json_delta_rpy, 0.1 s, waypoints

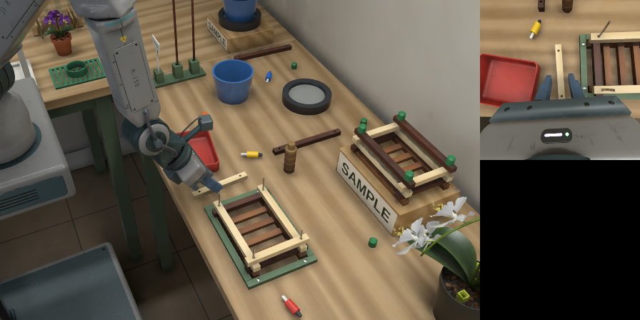R 435 -222 30, 56 1 -83, 4 -100 1, 33. Base. Camera 129 -933 828, 34 64 -69, 89 -46 1

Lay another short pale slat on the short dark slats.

{"arm": {"position": {"x": 0.2, "y": 0.3, "z": -12.2}, "rotation": {"roll": -0.3, "pitch": -0.1, "yaw": 0.1}}, "base": {"forward": -0.9, "left": 0.0, "turn_left": 0.0}}
